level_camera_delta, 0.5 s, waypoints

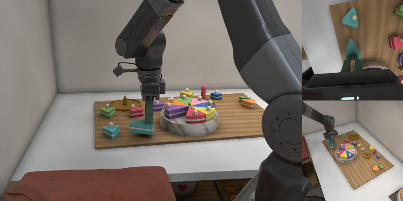R -7 395 942, 0 100 0, -10 0 99, 13. Base. Camera 462, 0 34 94, 100 0 0

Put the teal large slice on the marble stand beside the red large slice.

R528453508500586500487 B500500500
